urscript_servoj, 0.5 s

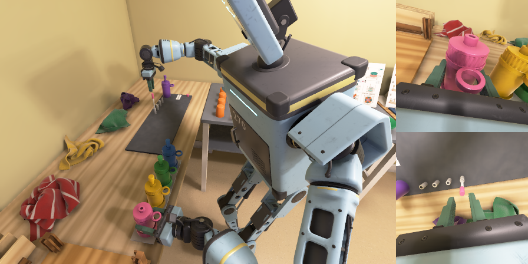R joints 94 93 -78 82 91 -88 15, 351 -672 193, 0 -1 -100, 42 91 0, 28. L joints 64 44 -92 107 -54 -34 -70, 501 77 71, 78 -60 -17, -61 -80 -1, 57. Torso joints 471. Base. Camera 445 464 718, -26 -75 -61, -95 32 1
servoj([1.6402, 1.6151, -1.3695, 1.4335, 1.5821, -1.5299, 0.2568]) # right
rq_move(190) # right
servoj([1.1135, 0.7668, -1.6032, 1.8679, -0.9344, -0.5973, -1.2151]) # left
rq_move(122) # left
set_torso([0.471])
set_base([0.000, 0.000, 0.0000])

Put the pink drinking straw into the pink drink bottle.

servoj([1.5857, 1.6110, -1.4101, 1.4324, 1.5947, -1.4363, 0.2596]) # right
rq_move(145) # left
set_base([0.000, 0.000, -0.0001])
